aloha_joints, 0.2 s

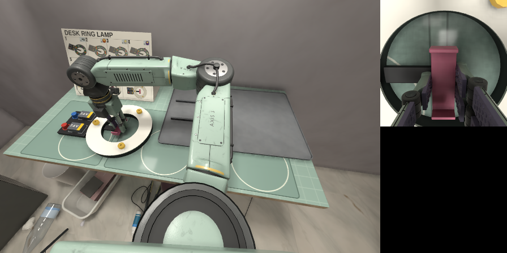R joints 13 100 -87 106 101 -91 -81, 592 316 33, 0 0 -100, -11 -99 0, 27. Torso joints 585. Base. Head 3 52. Camera 231 4 507, 62 3 -79, 5 -100 0
[0.225, 1.751, -1.511, 1.847, 1.763, -1.580, -1.406, 0.22, 0.585, 0.000, 0.000, 0.000, 0.046, 0.907]

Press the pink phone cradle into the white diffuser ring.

[0.225, 1.750, -1.512, 1.846, 1.762, -1.580, -1.398, 0.35, 0.585, 0.000, 0.000, 0.000, 0.049, 0.906]
